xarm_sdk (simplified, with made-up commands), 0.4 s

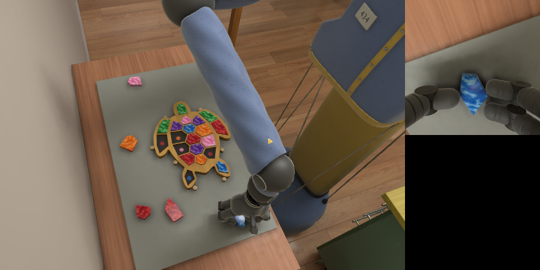R 593 209 881, 3 -2 -100, 88 -47 3, 28, tips 0 -26 159, 15 25 160, -15 25 160. Camera 886 384 1813, -28 -46 -84, -91 42 8
arm.set_servo_cartesian([593.5, 209.0, 881.2, 178.0, 0.0, 62.1])
arm.set_gripper_position(158)
arm.move_thumb(0.0, -26.3, 158.9)
arm.move_index(15.2, 24.6, 160.4)
arm.move_middle(-15.2, 24.5, 160.4)

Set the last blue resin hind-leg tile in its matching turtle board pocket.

arm.set_servo_cartesian([593.6, 208.7, 881.1, 178.0, 0.0, 62.1])
arm.set_gripper_position(94)
arm.move_thumb(0.0, -22.8, 158.6)
arm.move_index(15.2, 17.5, 160.4)
arm.move_middle(-15.2, 17.4, 160.4)
